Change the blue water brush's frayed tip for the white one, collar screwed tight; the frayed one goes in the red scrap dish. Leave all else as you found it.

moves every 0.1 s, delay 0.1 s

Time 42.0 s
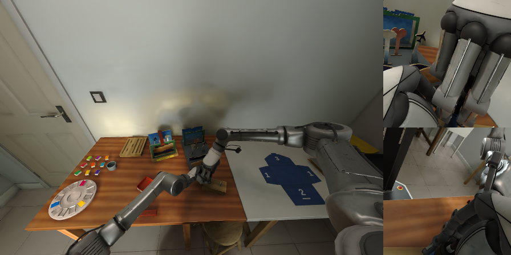C536 R524650353501600500419501442027t515529634i526572636m507573635r489544569e607567328 L523662353578562495493500400003t516463633i518435635m507452567r489453560e418636270

R500499498501550501500 Lt501462481
R499499497500547501500r500500501e527506475 Lt501462481
R497498496500545502500e525534468 Lt501462481
R497499496501547502500r500500501e520555463 Lt501462481
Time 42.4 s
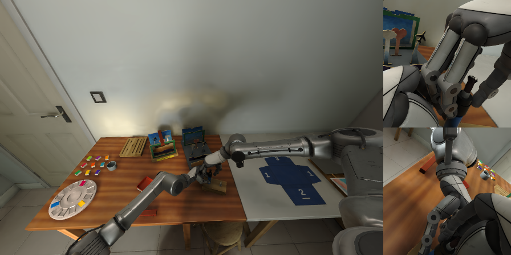C536 R524650353502600499401502515027t515529634i525572636m507572635r489544571e622570314 L523662353578562495493500400003t516463633i518435635m507452567r489453560e418636271

R499499496501552501500e511563463 Lt501462481
R499499498502554501500e498564469 Lt501462481
R498499499502553500500 Lt501462481
R498499499502547500500t500502500i500497500m500497500 Lt501462481
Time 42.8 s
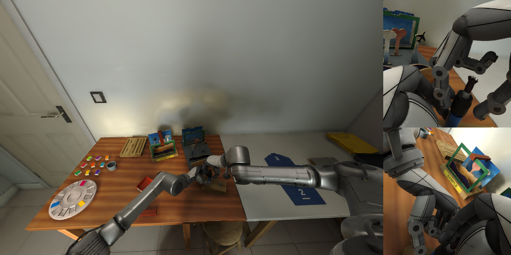C536 R524650353500600499430501571027t515529634i525572636m507572635r489544571e624588304 L522662353578562495493500400003t516463633i518435635m507452567r489453560e417636271

R498498499502535500500t501504500i500495500m500495500 Lt501462481
R499499498501523500500t501504500i500495500m500495500 Lt501462481
Rt501504500i500496500m500495500 Lt501462481
Rt501503500i500499500m500497500 Lt501462481
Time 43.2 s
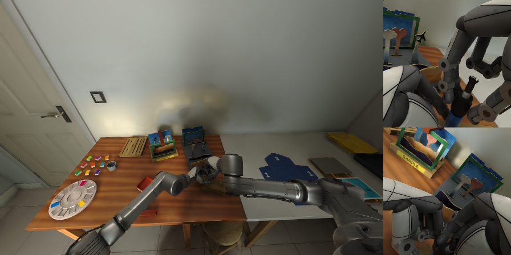C536 R524650353500600500468500595018t516533634i526567636m507567636r489544572e617606300 L523662353578562495493500400003t516463633i518435635m507452567r489453560e418636271

R499499499500501499500t500504499i500496499m500498499r500500499 Lt501462481
Rt501511496i499493497m500495497r500500497 Lt501462481
Rt502518494i498489497m499492496 Lt501462481
R499499498501497500500t501518494i498490497r500500497 Lt501462481
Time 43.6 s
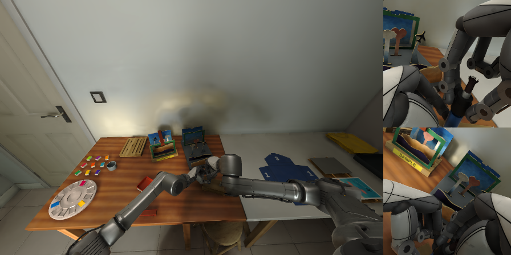C536 R524650353500600500469500595015t516535633i526566635m507566635r489544569e616606300 L523662353578562495493500400003t516463633i518435635m507452567r489453560e418636271

R500499498501489500500t501517495m499492497r500500497 Lt501462481
R500499499500478500500t501517495i499489497m500492497r500500497 Lt501462481
R500499500499465500500t501517495r500500497 Lt501462481
R500499499499455500500t501517494i498489496r500501497 Lt501462481
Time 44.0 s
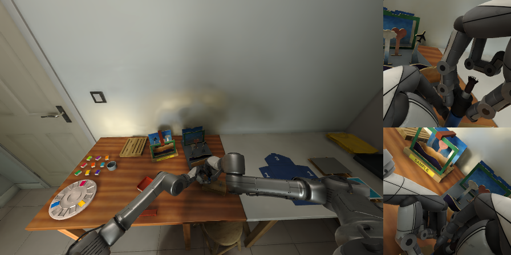C536 R524650353501600500449500586014t516536634i526566636m506565635r489544566e619602300 L523662353578562495493500400003t516463633i518435635m507452567r489453560e418636271

R501499499500448500500t501516494i498490496r500501497e515438522 Lt501462481
R501499500500447501500t501515495i498491497m500493497r500501497 Lt501461480
R501499501499450501500t501516495 Lt501461480
R501498502499454501500t501517495m500492497r500501498 Lt501461480
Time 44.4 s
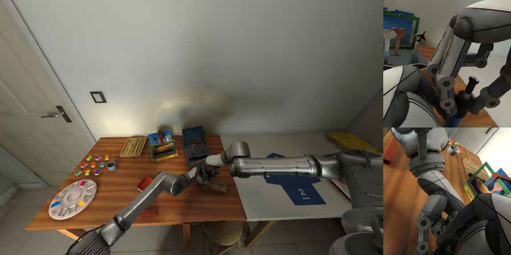C536 R524650353501600501405501531014t516535633i526565635m507565635r489545562e624579309 L523662353578562495493500400003t516463633i518435635m507452567r489453560e417636271

R501499501499454500500t501517494i498490496e476473530 Lt501461480
R500498500499452500500t501517494r500502499 Lt501462481
R498498499499448500500t501517494 Lt501462481
R498498500499445500500t501517495 Lt501462481
